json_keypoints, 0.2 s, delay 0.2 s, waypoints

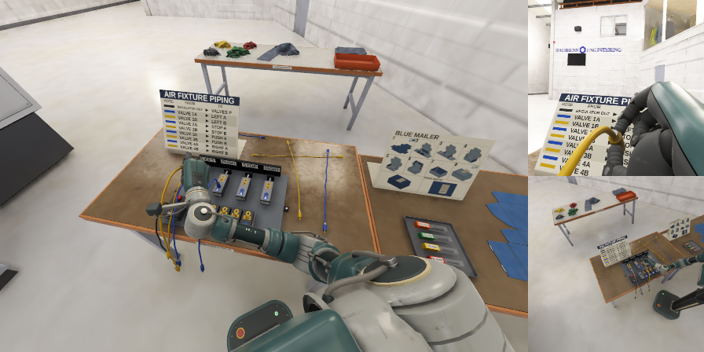R 585 57 1137, 83 28 -48, 55 -48 68, 2, tips 16 34 107, 19 59 109, 6 43 66, -10 40 60, -20 37 55. Base. Head -23 50. Camera 123 -32 1563, 59 -25 -77, -39 -92 0
{"arm": {"points": [485.2, 23.9, 1193.9, 579.2, 62.6, 1129.2, 591.3, 52.1, 1144.2], "thumb": [16.1, 34.2, 106.6], "index": [18.5, 58.8, 108.8], "middle": [6.5, 43.5, 66.0], "ring": [-10.0, 39.7, 60.2], "little": [-19.8, 37.2, 55.3]}, "base": [0.0, 0.0, 0.000], "head": [-0.398, 0.880]}

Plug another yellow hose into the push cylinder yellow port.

{"arm": {"points": [515.9, -18.6, 1141.6, 594.7, 30.4, 1064.8, 608.4, 19.5, 1074.5], "thumb": [20.2, 57.5, 91.1], "index": [23.6, 35.4, 91.0], "middle": [6.5, 43.5, 65.9], "ring": [-9.9, 39.9, 59.9], "little": [-18.6, 37.2, 55.3]}, "base": [-0.4, -0.4, 0.000], "head": [-0.397, 0.878]}
